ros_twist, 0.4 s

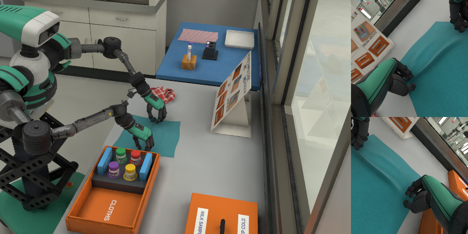R 610 -105 16, 1 0 -100, 99 16 1, 13, tips 15 31 124, 21 59 126, 4 59 125, -12 57 122, -28 61 110. L 611 113 16, 1 0 -100, -98 18 -1, 13, tips 15 -30 125, 21 -57 126, 4 -59 125, -13 -60 122, -28 -61 109. Base. Camera 948 -1320 1014, -14 82 -55, 98 19 4

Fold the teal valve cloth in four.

right_twist: {linear: {x: 0.000, y: 0.000, z: 0.000}, angular: {x: 0.00, y: 0.00, z: 0.00}}
right_gripper: {position: 0.000}
right_thumb: {thumb_x: 0.000, thumb_y: 0.012, thumb_z: 0.000}
right_index: {index_x: 0.000, index_y: -0.018, index_z: 0.001}
right_middle: {middle_x: 0.000, middle_y: -0.016, middle_z: 0.000}
right_ring: {ring_x: 0.000, ring_y: -0.019, ring_z: 0.000}
right_little: {little_x: -0.001, little_y: -0.020, little_z: 0.000}
left_twist: {linear: {x: 0.001, y: 0.000, z: 0.003}, angular: {x: 0.00, y: 0.00, z: 0.00}}
left_gripper: {position: 0.000}
left_thumb: {thumb_x: 0.002, thumb_y: -0.016, thumb_z: 0.000}
left_index: {index_x: 0.000, index_y: 0.018, index_z: -0.002}
left_middle: {middle_x: 0.000, middle_y: 0.016, middle_z: 0.000}
left_ring: {ring_x: 0.000, ring_y: 0.018, ring_z: 0.000}
left_little: {little_x: 0.001, little_y: 0.019, little_z: 0.000}
cmd_vel: {linear: {x: 0.000, y: 0.000}, angular: {z: 0.000}}
